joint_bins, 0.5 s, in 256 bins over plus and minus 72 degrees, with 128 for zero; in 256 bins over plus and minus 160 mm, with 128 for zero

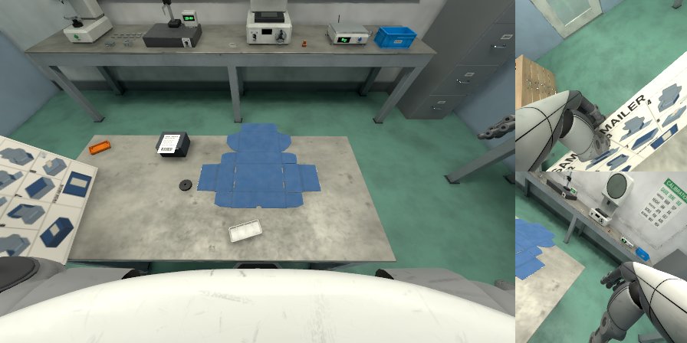R joints -51 78 66 132 88 -70 21, 370 -562 380, 0 0 -100, 100 0 0, 104, tips 9 -10 133, 25 112 135, 7 113 135, -11 113 131. L joints 36 106 -68 67 112 -66 70, 356 849 243, 8 -49 -87, 13 -86 50, 9, tips 17 -37 133, 26 -62 135, 9 -62 134, -11 -62 130. Torso joints 790. Base. Head 0 56. Camera 123 1 677, 56 0 -83, 0 -100 0

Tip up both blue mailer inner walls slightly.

128 128 128 128 128 128 128 255 128 128 128 128 128 128 128 128 128 128 128 128 128 128 128 128 128 128 128 121 126 140 129 127 116 129 126 116 129 128 114 128 128 128 128 128 128 128
